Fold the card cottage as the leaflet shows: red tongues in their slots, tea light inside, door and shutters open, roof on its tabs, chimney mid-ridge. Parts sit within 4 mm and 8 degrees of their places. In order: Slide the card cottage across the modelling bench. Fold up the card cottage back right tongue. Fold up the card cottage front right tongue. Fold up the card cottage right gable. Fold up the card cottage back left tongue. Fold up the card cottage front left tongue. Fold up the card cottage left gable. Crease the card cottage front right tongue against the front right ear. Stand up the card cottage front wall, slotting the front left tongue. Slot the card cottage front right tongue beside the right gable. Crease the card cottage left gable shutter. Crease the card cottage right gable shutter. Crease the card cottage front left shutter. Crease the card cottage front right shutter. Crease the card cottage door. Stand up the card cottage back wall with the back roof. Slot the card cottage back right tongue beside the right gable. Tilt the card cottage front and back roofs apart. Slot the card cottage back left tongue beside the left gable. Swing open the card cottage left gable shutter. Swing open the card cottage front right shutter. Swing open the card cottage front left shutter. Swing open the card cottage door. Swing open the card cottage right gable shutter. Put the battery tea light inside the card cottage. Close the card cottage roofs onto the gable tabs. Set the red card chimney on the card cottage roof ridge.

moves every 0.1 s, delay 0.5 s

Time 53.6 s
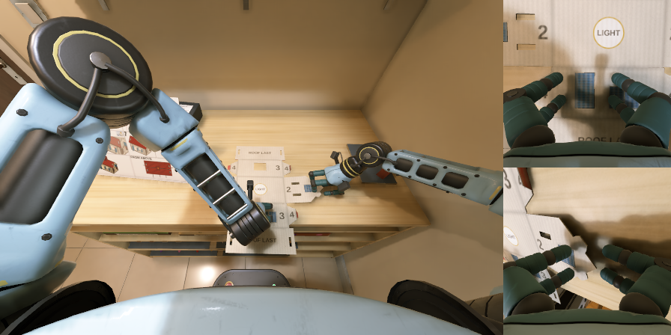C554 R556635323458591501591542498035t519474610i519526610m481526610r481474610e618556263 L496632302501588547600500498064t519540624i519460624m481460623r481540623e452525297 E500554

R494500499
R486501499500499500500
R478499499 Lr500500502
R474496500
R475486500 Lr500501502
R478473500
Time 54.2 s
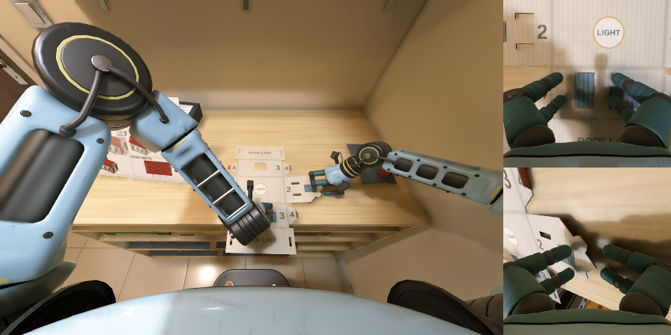C554 R556635323458591501591542498035t519474610i519526610m481526610r481474610e618556263 L496633302501588547600500498064t519540624i519460624m481460623r481540623e452525297 E500554

R479463500
R476457500
R471458500
R465461500e491488517
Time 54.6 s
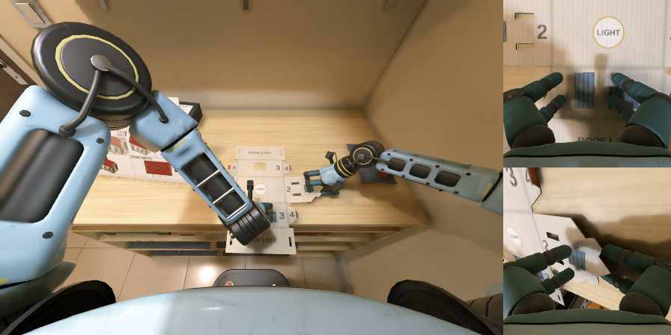C554 R550635323458591501591542498035t519474610i519526610m481526610r481474610e616557267 L496632302501588547600500498064t519540624i519460624m481460623r481540623e451525297 E500554

R459469500e486490523 Lm500501501
R455477500e482492527
R451487500500500501500e479496529
R449496500500500502500e477500529
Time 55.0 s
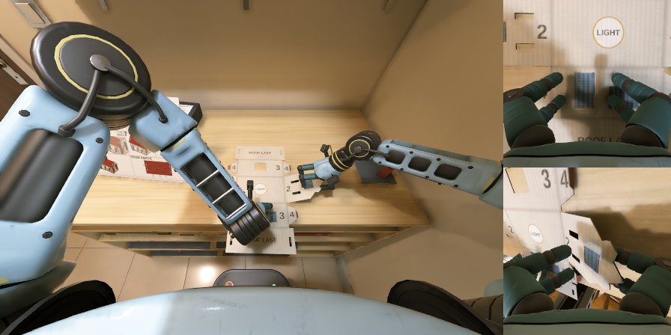C554 R543623324458591501591542498035t519474610i519526610m481526610r481474610e615554269 L496632302501588547600500498064t519540624i519460624m481460623r481539624e451525298 E500554

R449505500500500505500e476506527 Lr500501501
R451513500500500509500e477511523
R454520500500500512500
R457525500501500514500
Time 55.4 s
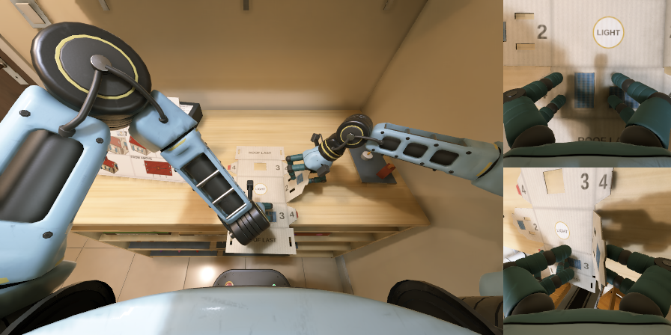C554 R530614324458591501591542498035t519474610i519526610m481526610r481474610e610551277 L496633302501588547600500498064t519540624i519460624m481460624r481540624e452525298 E500554

R463528500501500513500 Lm500500501
R471528499501500512500
R479525499501500509500i500501501
R487521499
